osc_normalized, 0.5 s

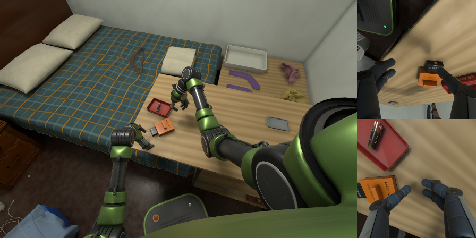R 620 -207 876, 1 -4 -100, 13 -99 4, 22, tips 0 -20 145, 12 19 146, -12 19 146. L 499 19 854, 1 -39 -92, 99 11 -3, 86, tips 0 52 145, 12 -51 147, -12 -51 146. Base. Camera 99 -23 1646, 50 -17 -85, -32 -95 0

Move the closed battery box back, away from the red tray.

[0.165, -0.391, 0.066, 0.050, -0.001, -0.008, 0.66, 0.000, 0.000, 0.000, 0.000, 0.000, 0.000, 0.000, 0.000, 0.000, 0.351, -0.175, -0.038, 0.002, 0.006, 0.023, -0.36, 0.000, 0.000, 0.000, 0.000, 0.000, 0.000, 0.000, 0.000, 0.000, 0.000, 0.000, 0.000]
